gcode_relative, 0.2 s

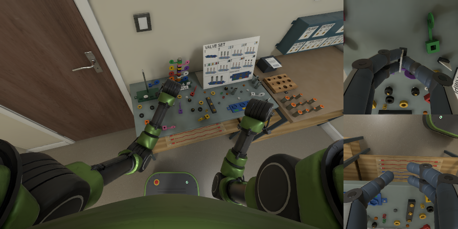R 384 -392 915, 0 0 -100, -37 93 0, 20, tips 0 -19 145, 12 18 147, -12 18 147. L 576 7 862, -1 -1 -100, 99 12 -1, 0, tips 0 9 144, 12 -6 146, -12 -6 146. Base. Head 0 60. Camera 100 -1 1551, 50 0 -87, 0 -100 0

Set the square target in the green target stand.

T1 G91 G1 X0.0 Y0.0 Z0.0 A0.0 B0.0 C0.0 S20.4
T2 G91 G1 X34.3 Y27.3 Z0.6 A0.0 B0.0 C2.7 S0.0
